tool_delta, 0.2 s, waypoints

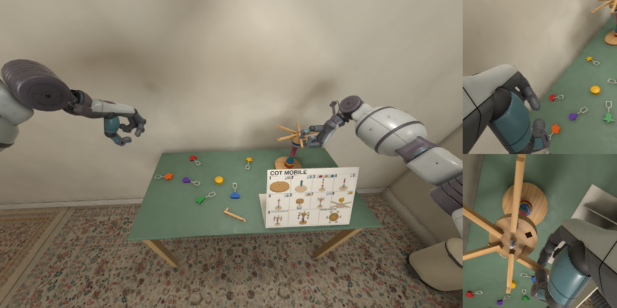R 356 498 632, -94 34 5, 32 93 -17, 0, tips 25 43 133, 29 70 135, 9 56 79. L -354 343 443, -1 100 1, -35 0 -94, 8, tips 24 -38 133, 26 -78 135, 9 -54 92. Base. Head -2 43. Camera 788, 0 69 73, 100 0 0

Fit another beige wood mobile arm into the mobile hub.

R500500503503502501500t503512495i501488493m500500501 L500500500500500500499t500500500i500500500m500500500 B500500500
